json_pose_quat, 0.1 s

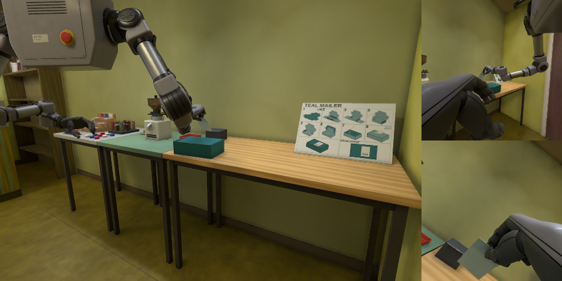R 417 -438 969, 68 -38 -63, 55 -31 78, 0, tips 15 41 124, 21 53 125, 5 52 125, -12 42 56, -28 39 51. L 213 121 933, -47 -64 -61, -48 76 -44, 48, tips 15 -16 124, 23 -79 125, 5 -78 125, -14 -79 122, -35 -79 109. Base. Camera -833 -515 1110, 98 1 -21, 1 -100 -2
{"right": {"position": [0.417, -0.438, 0.969], "rotation": [0.371, 0.778, 0.458, 0.218], "gripper": 0.000, "thumb": [0.015, 0.041, 0.124], "index": [0.021, 0.053, 0.125], "middle": [0.005, 0.052, 0.125], "ring": [-0.012, 0.042, 0.056], "little": [-0.028, 0.039, 0.051]}, "left": {"position": [0.213, 0.121, 0.933], "rotation": [0.321, 0.161, -0.882, 0.307], "gripper": 0.048, "thumb": [0.015, -0.016, 0.124], "index": [0.023, -0.079, 0.125], "middle": [0.005, -0.078, 0.125], "ring": [-0.014, -0.079, 0.122], "little": [-0.035, -0.079, 0.109]}, "base": [0.000, 0.000, 0.000]}

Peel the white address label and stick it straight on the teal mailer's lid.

{"right": {"position": [0.390, -0.431, 0.969], "rotation": [0.376, 0.775, 0.458, 0.223], "thumb": [0.016, 0.052, 0.120], "index": [0.021, 0.047, 0.123], "middle": [0.005, 0.046, 0.123], "ring": [-0.012, 0.042, 0.055], "little": [-0.027, 0.039, 0.051]}, "left": {"thumb": [0.015, -0.015, 0.124], "middle": [0.005, -0.079, 0.125]}}
